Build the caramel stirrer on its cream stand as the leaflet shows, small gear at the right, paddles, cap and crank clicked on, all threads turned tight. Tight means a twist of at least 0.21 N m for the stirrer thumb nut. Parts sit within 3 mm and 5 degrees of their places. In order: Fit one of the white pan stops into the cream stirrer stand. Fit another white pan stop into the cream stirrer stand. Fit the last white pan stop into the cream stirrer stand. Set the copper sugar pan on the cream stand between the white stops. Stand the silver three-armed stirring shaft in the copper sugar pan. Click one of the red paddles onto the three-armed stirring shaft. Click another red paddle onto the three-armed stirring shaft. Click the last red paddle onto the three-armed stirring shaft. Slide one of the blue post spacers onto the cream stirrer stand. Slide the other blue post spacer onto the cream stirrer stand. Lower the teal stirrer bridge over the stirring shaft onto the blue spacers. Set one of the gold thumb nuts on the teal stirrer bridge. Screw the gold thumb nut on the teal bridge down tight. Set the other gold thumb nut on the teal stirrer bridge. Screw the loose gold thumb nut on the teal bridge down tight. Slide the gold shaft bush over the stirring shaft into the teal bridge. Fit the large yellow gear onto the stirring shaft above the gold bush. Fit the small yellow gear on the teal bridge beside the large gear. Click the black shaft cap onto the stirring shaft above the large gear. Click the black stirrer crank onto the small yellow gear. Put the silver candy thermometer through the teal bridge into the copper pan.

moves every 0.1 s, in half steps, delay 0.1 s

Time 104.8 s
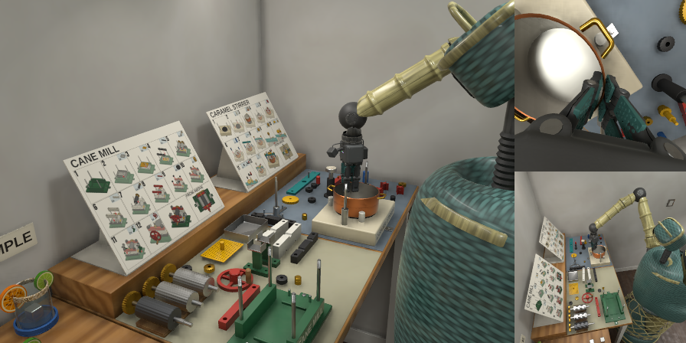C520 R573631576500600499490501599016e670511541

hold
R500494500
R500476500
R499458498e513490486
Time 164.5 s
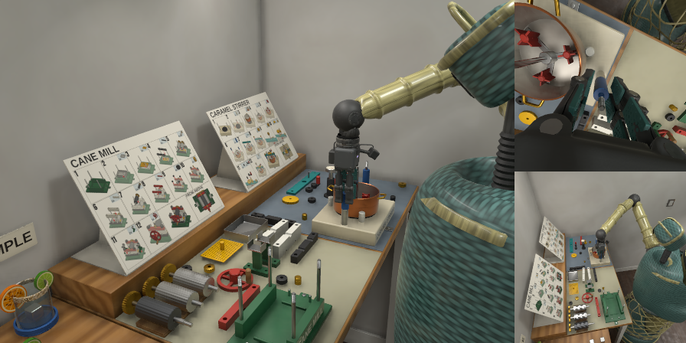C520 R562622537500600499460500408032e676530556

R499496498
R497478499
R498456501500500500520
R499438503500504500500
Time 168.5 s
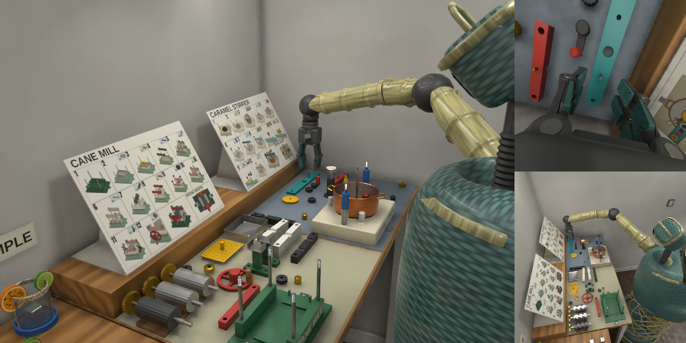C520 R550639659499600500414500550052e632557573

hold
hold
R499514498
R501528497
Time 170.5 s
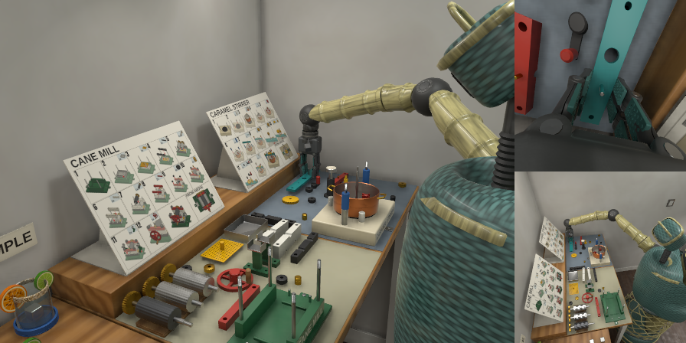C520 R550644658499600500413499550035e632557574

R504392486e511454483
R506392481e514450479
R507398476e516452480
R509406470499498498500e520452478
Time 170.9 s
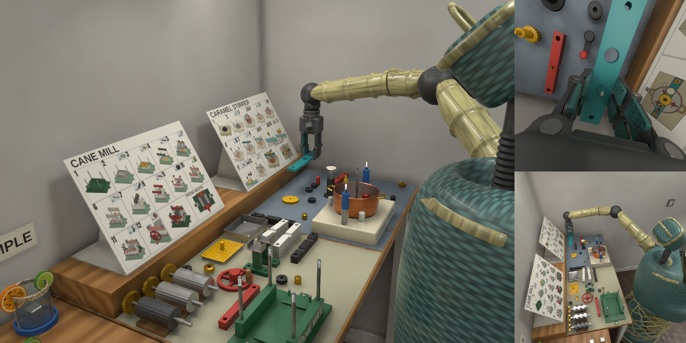C520 R551622655499600500413499550035e636547569

R514418463e529452478
R516428455e538454477
R520440448
R521452443
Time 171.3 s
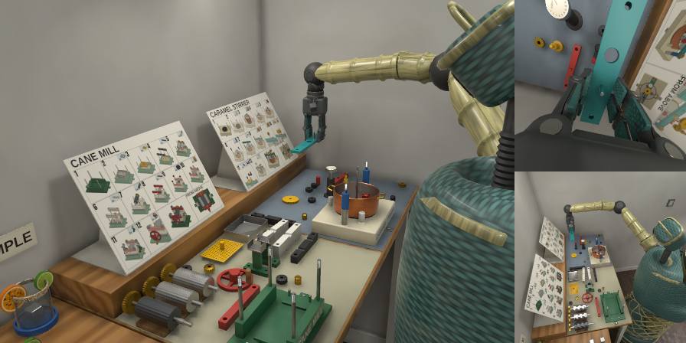C520 R554606648500600500413500549035e641539565

R524466435
R526476427e559466475
R530486416e570470474
R534494407e575470471
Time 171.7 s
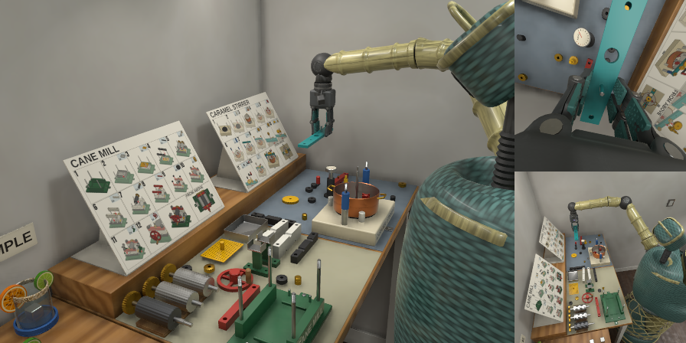C520 R560598632500600501413500549035e657528558

R536498399e576472468
R539498395e575476466
R538498393e572478465
R538498393e570482465
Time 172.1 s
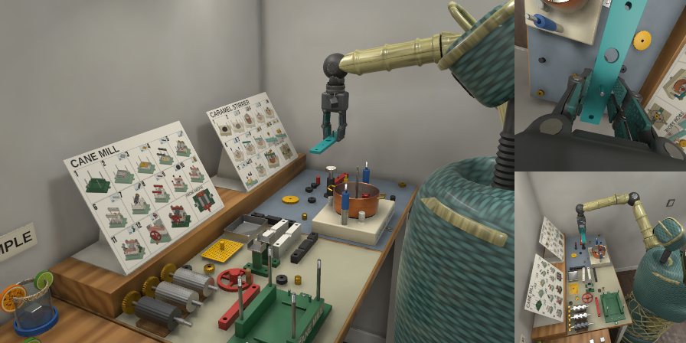C520 R568598610500600501413499549035e674522550

R538500393496498500500e568486466
R537502396e563488466
R536506399e560490468
R533510405e555496471
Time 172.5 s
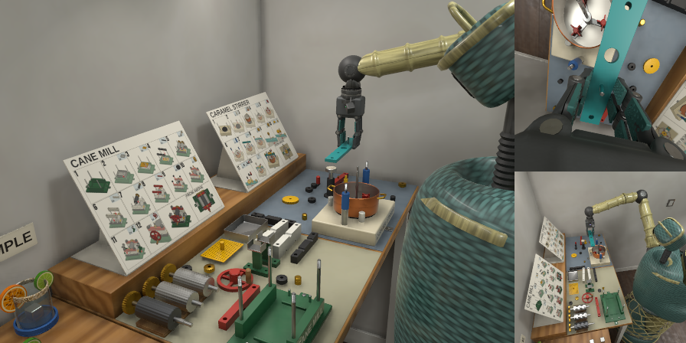C520 R576598587500600500412499548035e688519542

R525514425e540500481
R516516450e527502490
R507512476
hold
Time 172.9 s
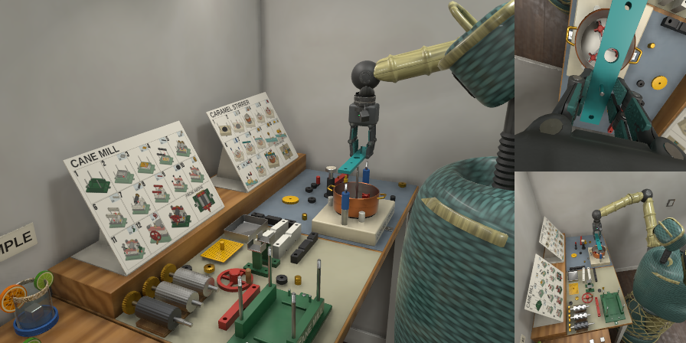C520 R581601573500600500412500548035e694518539

hold
hold
R499502498
R498506496
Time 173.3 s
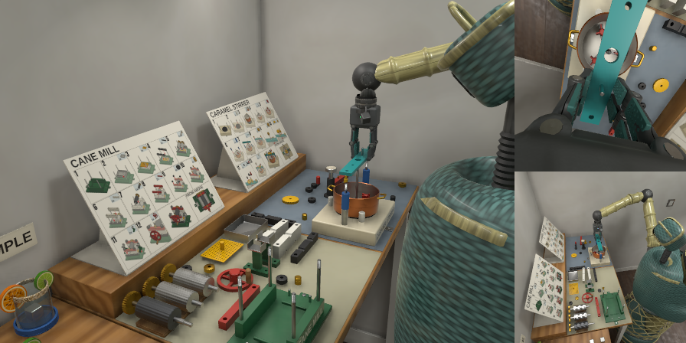C520 R582602572500600499412500548035e694519539

R498510496499500503500
R498510496
R501510497
R499510498
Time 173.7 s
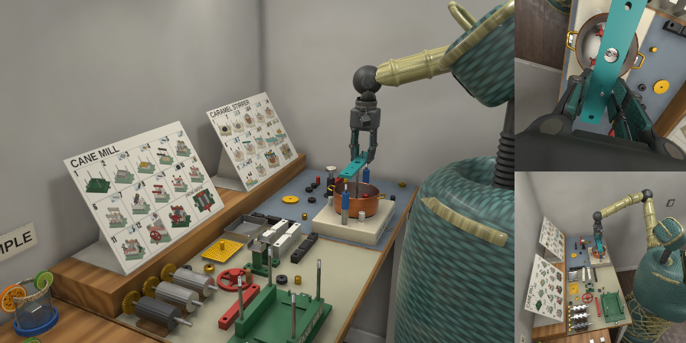C520 R581604572499600499412499548035e694519539

R499510498
R500510500
R500510500
R500510500
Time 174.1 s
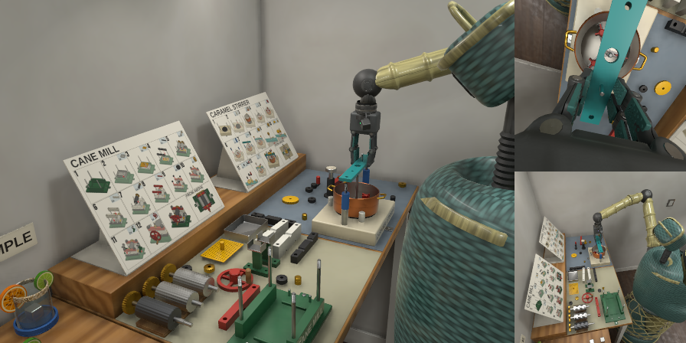C520 R581606572499600499412499548035e694519540

R499508498e500506504
R499508498e499508507
R500510500e498506505
R500512500e497504504
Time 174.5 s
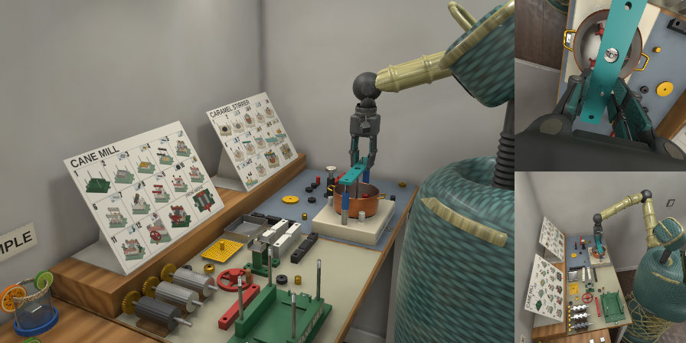C520 R581609572499600499412499548035e694520541

R499512498e497504504
R499510498e497502504
R500510500e497502504
R500510500e497504504
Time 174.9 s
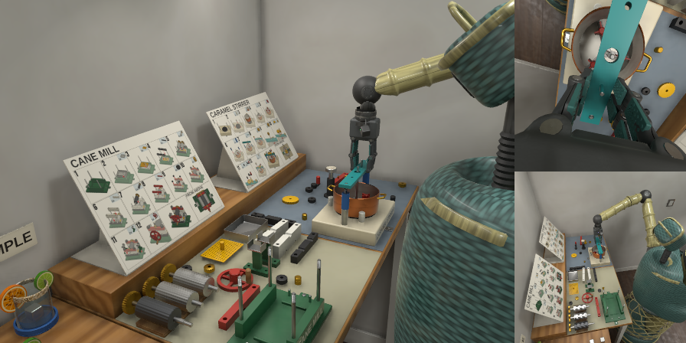C520 R581612572499600499412499548035e694521542

R499510498e497504504
R499510498e497504504
R500510500e497504504
R500510500e497504504
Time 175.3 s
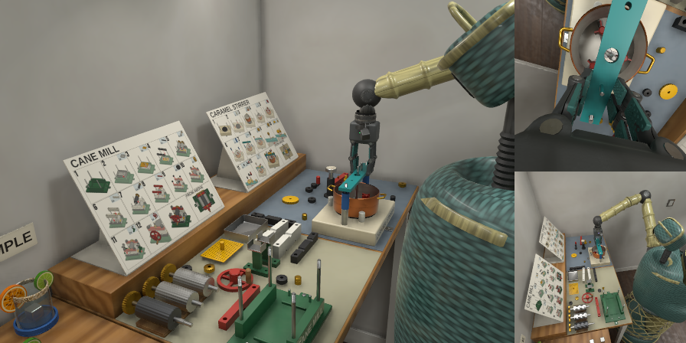C520 R581614572499600499412499548035e693522542

R499508498e497502504
R498508496e497502504
Re496502502
hold
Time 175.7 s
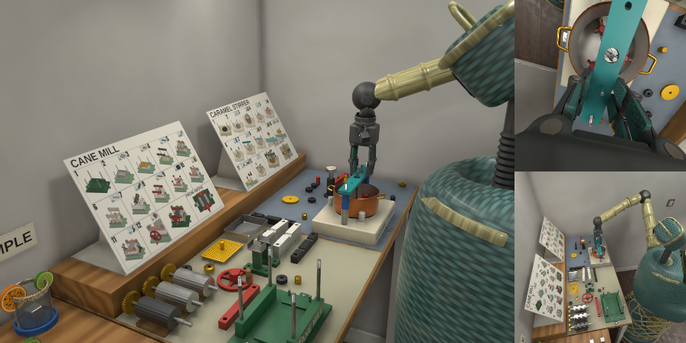C520 R581615571499600500412499548035e692521543

hold
hold
R500500500500500500500
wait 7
R500500500500500500511
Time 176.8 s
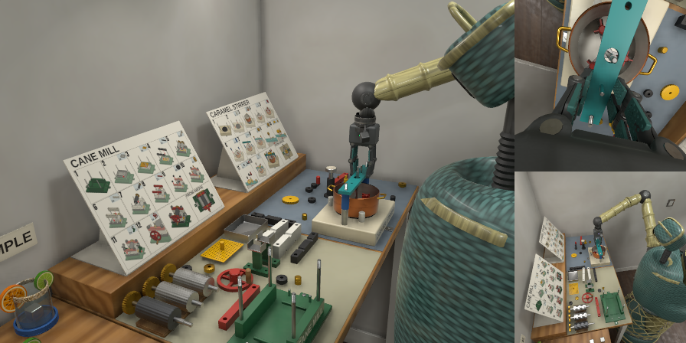C520 R581615571499600500412499548035e692521542

hold
hold
hold
R499496498
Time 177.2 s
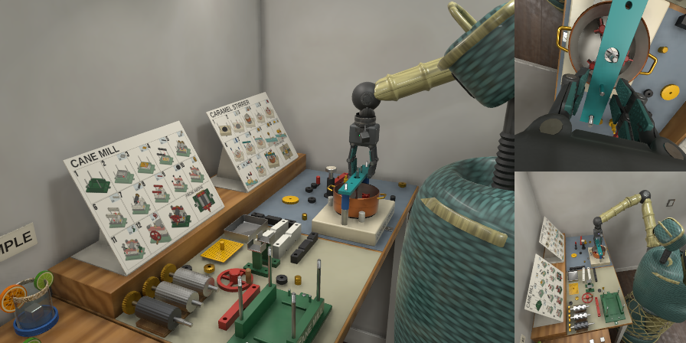C520 R581615572499600500412499548046e693521542

R499480498498500501500
R499462498
R501450502e509492488
R505444504500498500497e512494489
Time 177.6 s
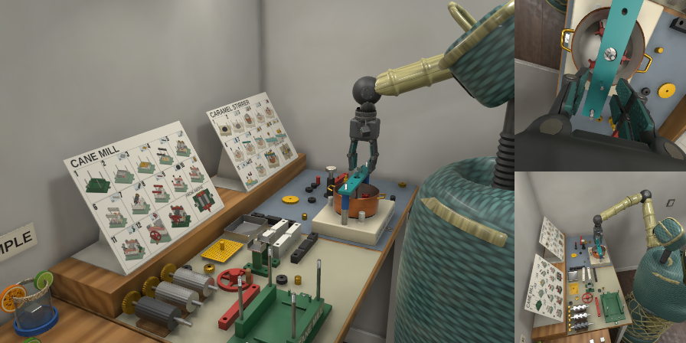C520 R581608572499600499412499548046e694520540

R519454522500490500500e524508494
R535466540500478500500e535522502
R551482557500470500500e543536508
R560490570500466500500e547546511
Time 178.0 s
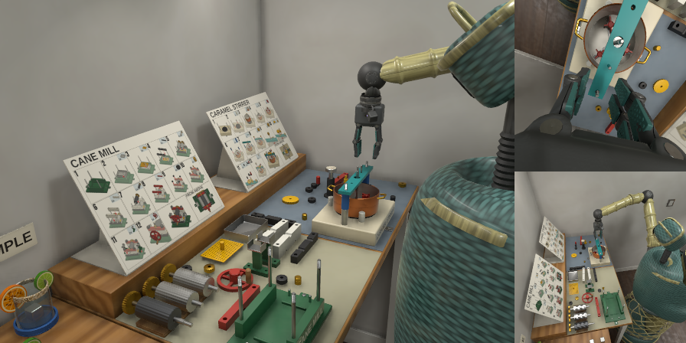C520 R587601578498600499408499538043e699522540

R564496572500464500500e545550512
R564500572502462499500e542548511
R564500572502462499500e538544511
R564500572502462499500e533542510
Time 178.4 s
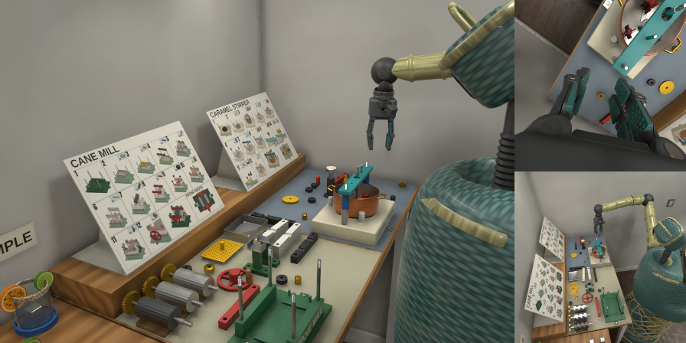C520 R603600596498600499400498508043e711535543

R564500572502464499500e530540509
R563502570502464499500e525538509
R561506567502464499500e521534509
R557512563502466499500e515530508
